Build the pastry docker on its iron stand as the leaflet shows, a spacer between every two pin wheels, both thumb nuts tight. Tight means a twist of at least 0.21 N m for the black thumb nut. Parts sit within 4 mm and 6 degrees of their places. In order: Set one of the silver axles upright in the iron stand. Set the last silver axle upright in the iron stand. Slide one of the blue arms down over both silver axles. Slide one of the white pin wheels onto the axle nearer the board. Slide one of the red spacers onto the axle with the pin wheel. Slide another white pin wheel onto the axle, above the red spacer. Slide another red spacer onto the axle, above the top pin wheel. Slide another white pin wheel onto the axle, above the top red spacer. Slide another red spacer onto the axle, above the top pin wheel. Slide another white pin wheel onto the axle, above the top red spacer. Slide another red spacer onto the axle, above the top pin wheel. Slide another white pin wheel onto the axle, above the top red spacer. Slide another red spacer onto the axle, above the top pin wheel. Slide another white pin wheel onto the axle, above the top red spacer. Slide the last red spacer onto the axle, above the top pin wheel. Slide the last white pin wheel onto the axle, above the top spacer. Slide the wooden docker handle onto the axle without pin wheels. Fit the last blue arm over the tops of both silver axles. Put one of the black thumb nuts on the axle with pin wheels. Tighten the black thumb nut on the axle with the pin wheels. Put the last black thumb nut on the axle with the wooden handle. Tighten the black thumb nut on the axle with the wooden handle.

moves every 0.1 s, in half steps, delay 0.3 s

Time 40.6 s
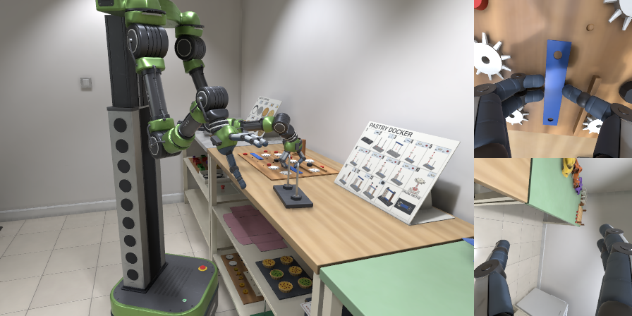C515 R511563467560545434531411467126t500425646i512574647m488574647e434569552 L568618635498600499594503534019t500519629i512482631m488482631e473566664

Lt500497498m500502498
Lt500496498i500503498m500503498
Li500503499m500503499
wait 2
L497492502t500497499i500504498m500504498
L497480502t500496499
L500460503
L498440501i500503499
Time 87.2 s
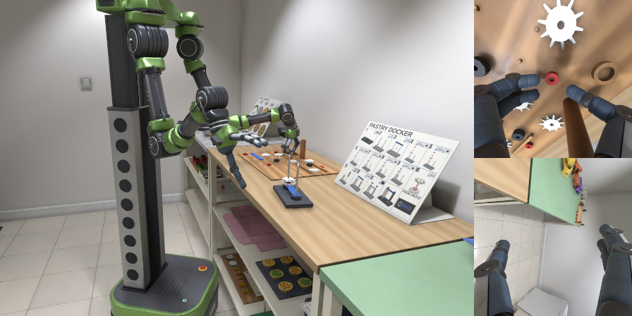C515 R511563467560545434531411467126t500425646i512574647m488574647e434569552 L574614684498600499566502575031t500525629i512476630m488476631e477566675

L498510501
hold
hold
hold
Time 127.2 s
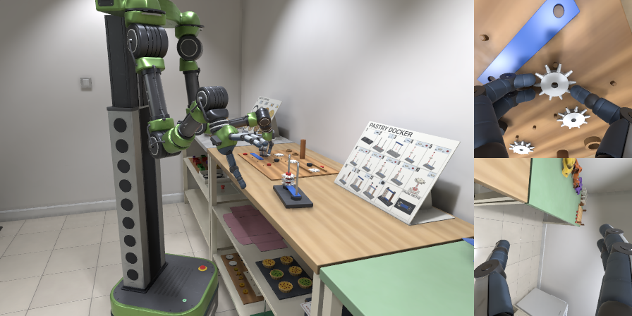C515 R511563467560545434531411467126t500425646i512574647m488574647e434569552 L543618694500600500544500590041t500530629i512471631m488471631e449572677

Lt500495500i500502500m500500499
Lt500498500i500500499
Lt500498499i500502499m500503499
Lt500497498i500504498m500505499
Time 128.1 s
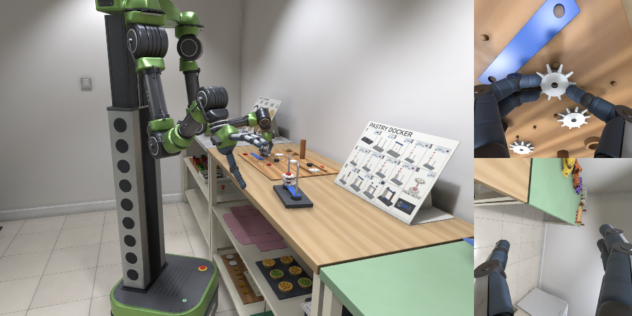C515 R511563467560545434531411467126t500425646i512574647m488574647e434569552 L543618694500600500545500590032t500525629i512477630m488475630e449572677

L505434428500510497500
L506444392502516499500
L507456367502520499500m500503499
L508460357502522499500i500502499
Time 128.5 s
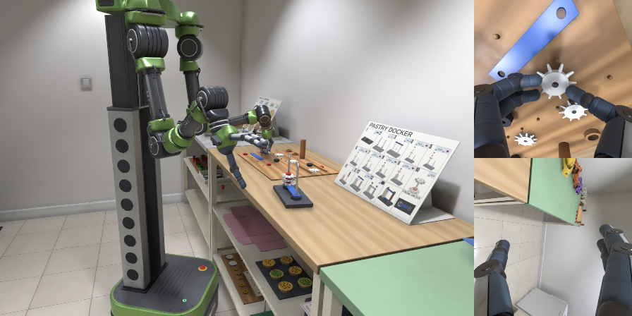C515 R511563467560545434531411467126t500425646i512574647m488574647e434569552 L543611691501600500546500589031t500525629i512477631m488476631e450572677

L508462354502522499500t500497499
L509462351500520500500t500496499i500503499m500504498
L509462351500520500500
L509462351499522498500
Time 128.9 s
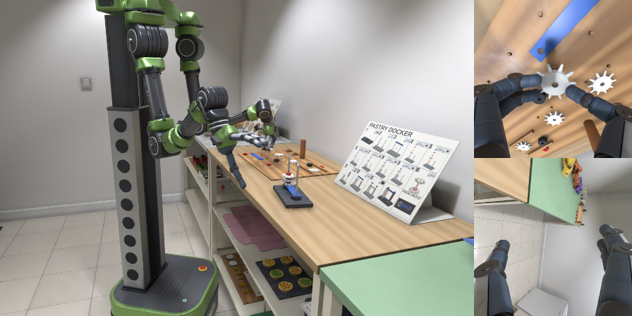C515 R511563467560545434531411467126t500425646i512574647m488574647e434569552 L544604671502600502555498584031t500525629i512477631m488476631e453571674

L509462351499522498500
L507462352500522497500
L507464352502522499500
L508462354500522497500
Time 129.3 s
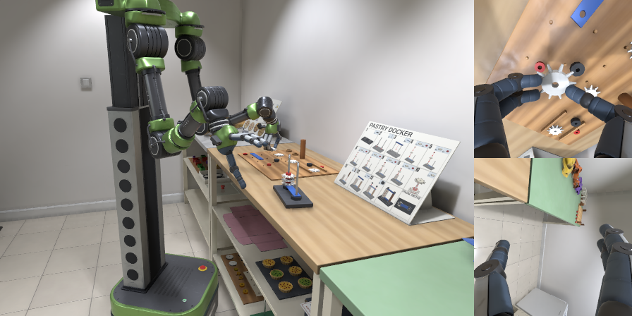C515 R511563467560545434531411467126t500425646i512574647m488574647e434569552 L546598648503600502564497577031t500525629i512478631m488476631e461570668

L508462354499522498500
L507462352499520498500
L507462352499520498500
L507462352502522499500
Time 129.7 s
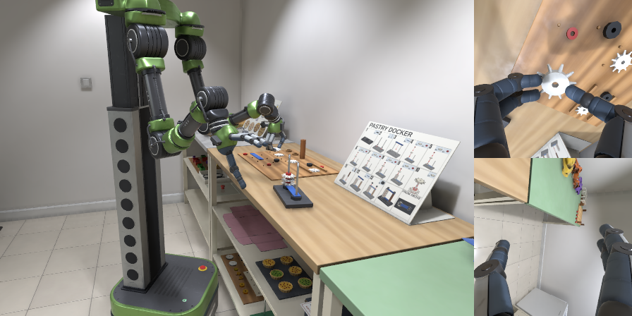C515 R511563467560545434531411467126t500425646i512574647m488574647e434569552 L548592624504600503573495569031t500525629i512478631m488476631e468566657

L508462354502522499500
L508460354500522497500
L508460354499522498500
L508460354499522498500
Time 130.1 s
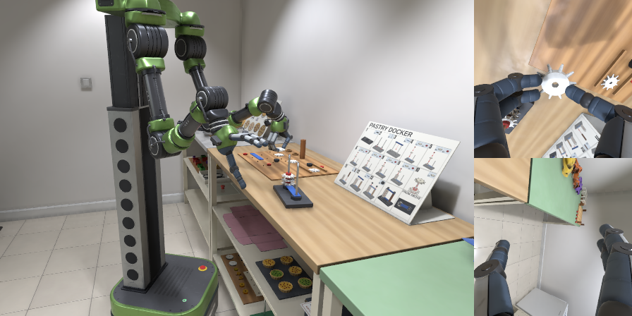C515 R511563467560545434531411467126t500425646i512574647m488574647e434569552 L549586598505600504581494559031t500525629i512478631m488476631e475560644

L508462357499522498500
L508466364500520497500
L505480388500516497500
L504494416499512498500
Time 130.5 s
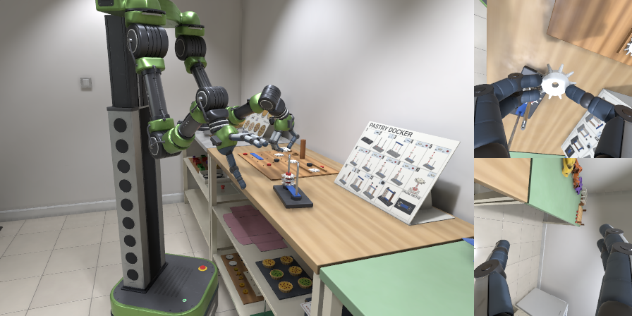C515 R511563467560545434531411467126t500425646i512574647m488574647e434569552 L551580574506600504587493549031t500525629i512478631m488476631e481550629

L501502453499508498500
L499502478
hold
hold
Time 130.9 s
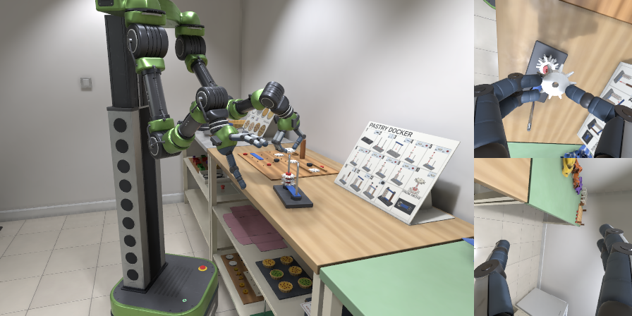C515 R511563467560545434531411467126t500425646i512574647m488574647e434569552 L552578558507600504591492542031t500525629i512478631m488476631e483540619

hold
hold
L500500503
L500504503
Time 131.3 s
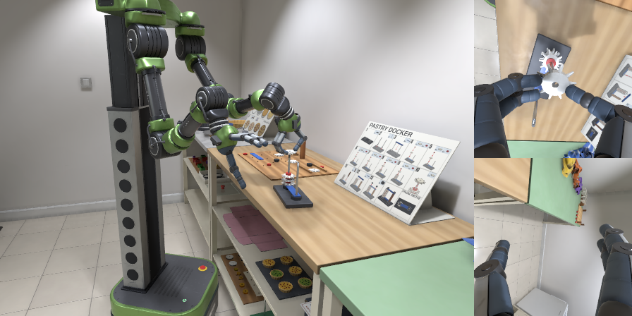C515 R511563467560545434531411467126t500425646i512574647m488574647e434569552 L552578557508600503591492541031t500525629i512478631m488476631e483540619

L498508504
L498510504
L497510502
L498508501
L498508501
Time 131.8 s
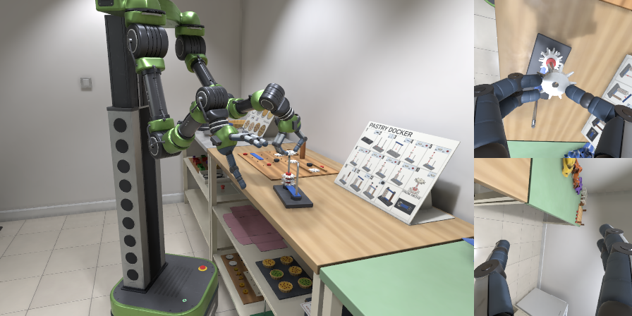C515 R511563467560545434531411467126t500425646i512574647m488574647e434569552 L552580557508600503591492541031t500525629i512478631m488476631e483540619

L497510500
L496512501
L496512501
L497512502
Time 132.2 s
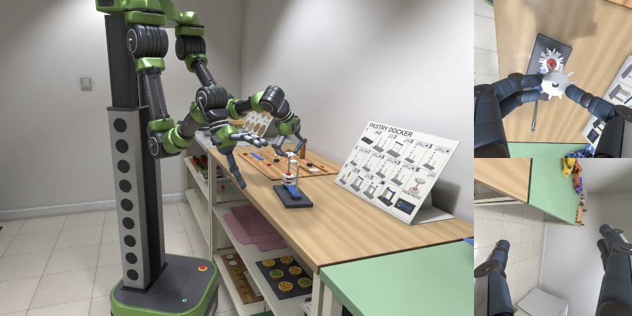C515 R511563467560545434531411467126t500425646i512574647m488574647e434569552 L552581557508600503591492541031t500525629i512478631m488476631e483540619

L497512502
L497510502
hold
hold
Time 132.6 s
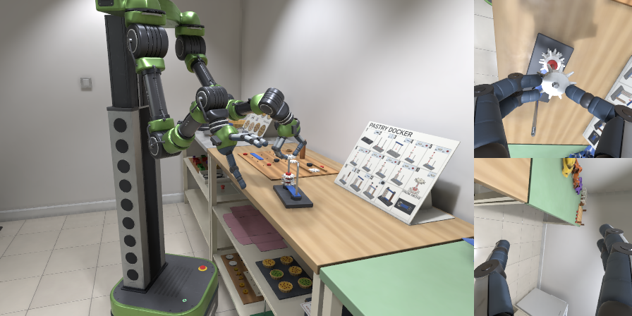C515 R511563467560545434531411467126t500425646i512574647m488574647e434569552 L552584557508600503591492541031t500525629i512478631m488476631e483540619

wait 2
L500498503
L500500503498500501500
L501514504496500508500
L502532506493500515500
L503552508493500515500
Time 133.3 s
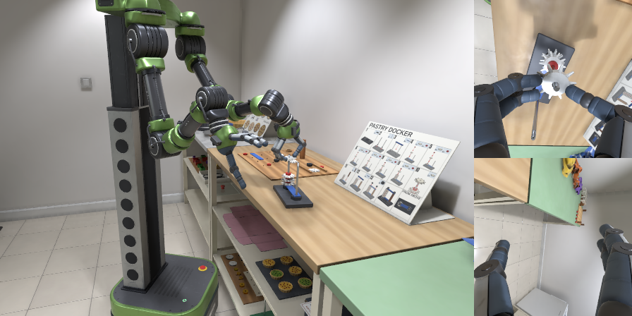C515 R511563467560545434531411467126t500425646i512574647m488574647e434569552 L552585557508600503591492541031t500525629i512478631m488476631e483541619

L502562506
L501562504
L497552502
L497534502
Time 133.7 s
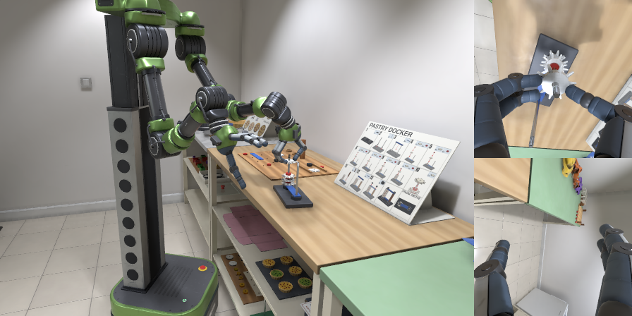C515 R511563467560545434531411467126t500425646i512574647m488574647e434569552 L552591557501600500591499541030t500525629i512478631m488476631e485540620

hold
hold
hold
L500498503t500497499i500502499m500503499
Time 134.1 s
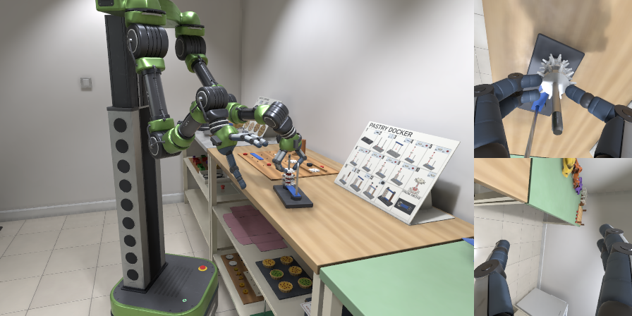C515 R511563467560545434531411467126t500425646i512574647m488574647e434569552 L552598557500600500591500541030t500525629i512478631m488476631e485540620

L500492503t500499500i500501500m500501500
L500470503t500501500i500499500m500499500
L500442503t500502500i500498500m500498500
L498408501t500504500i500496500m500496500
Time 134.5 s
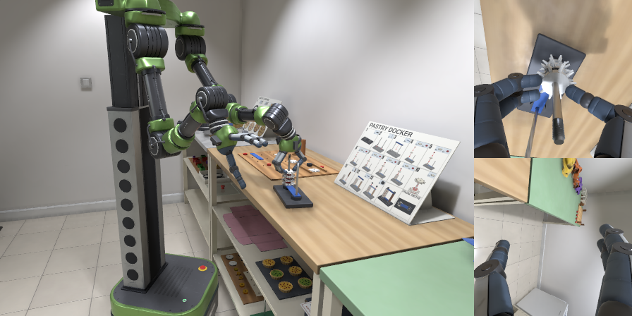C515 R511563467560545434531411467126t500425646i512574647m488574647e434569552 L552598557500600500591500541031t500525629i512478631m488476630e485540620

L497388507500498500500t500504500i500496500m500496500
L499388530500492500500i500495500
L500406562500486500500
L502448599500478503500
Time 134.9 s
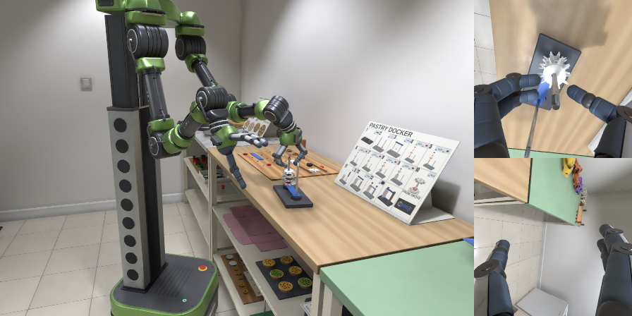C515 R511563467560545434531411467126t500425646i512574647m488574647e434569552 L552587557501600500591500541038t500528629i512474631m488473631e485540620

L506486629500472503500
L506516646501468502500
L507528653500466500500
L507530653500464500500
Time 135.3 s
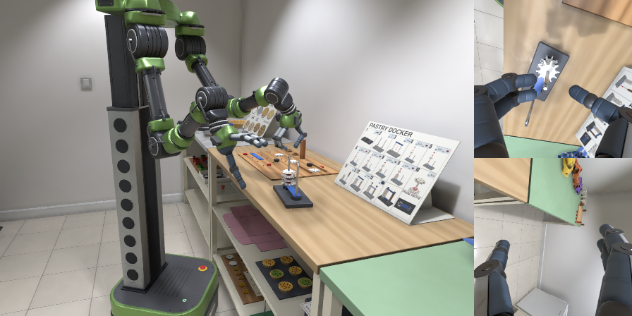C515 R511563467560545435531411467126t500425646i512574647m488574647e434569552 L553576572500600499586501552041t500530629i512471631m488471631e485545626

L507530653500464500500
L504530653501464502500
L501532655501464502500
L495532654501464502500
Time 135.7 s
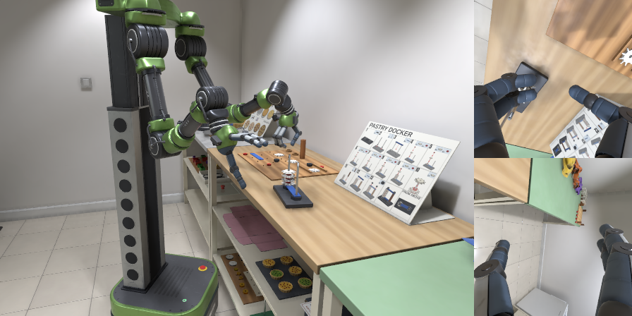C515 R511563467560545434531411467126t500425646i512574647m488574647e434569552 L554580593500600498576501565041t500530629i512471631m488471631e482554639

L488532654501464502500
L478532651500464500500
L470532650500464500500
L461534648500464500500
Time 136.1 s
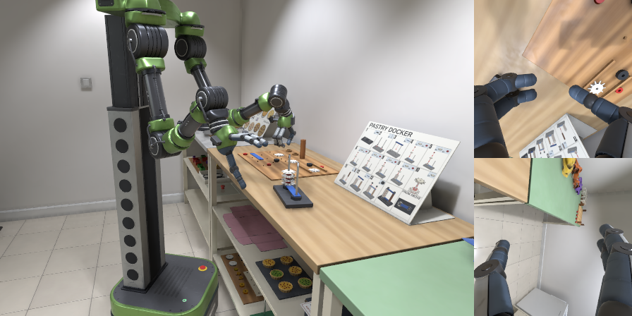C515 R511563467560545435531411467126t500425646i512574647m488574647e434569552 L554586620500600498559501580041t500530629i512471631m488471631e478561651

L452534645501462502500
L444534641501462502500
L436532640503464500500
L428532636503464500500
